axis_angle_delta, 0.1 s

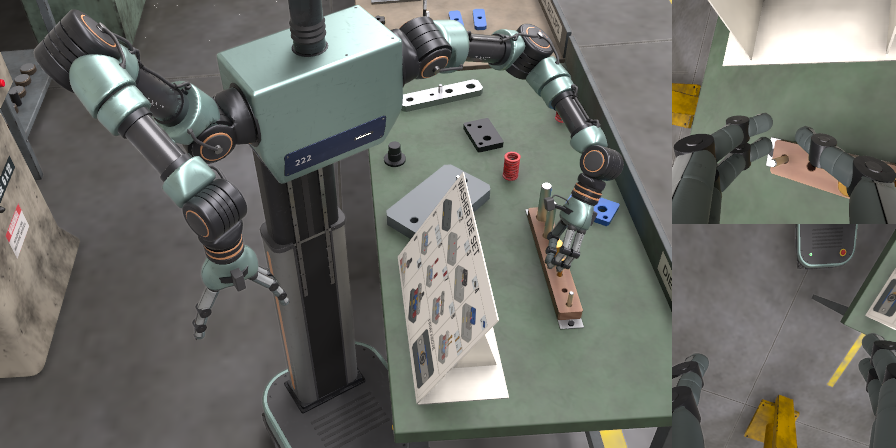R 398 -332 1360, 0 0 -100, 0 100 0, 126, tips 0 -75 146, 12 74 147, -12 74 147. L 390 376 1063, 18 -58 -80, -86 30 -41, 19, tips 0 19 146, 12 -18 146, -12 -17 146. Base. Camera 1230 -529 2358, -65 30 -70, 48 87 -7

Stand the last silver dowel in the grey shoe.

right position: -0.1 0.0 0.1; rotation: -0.04 -1.00 0.02 0.1; index: 0.0 0.0 0.0; middle: 0.0 0.0 0.0
left position: 2.2 1.1 -0.7; rotation: 0.84 -0.07 -0.53 14.9; gripper: 1.9; thumb: 0.0 0.0 0.0; index: 0.0 0.0 0.0; middle: 0.0 0.0 0.0
base: 0.0 0.0 0.0
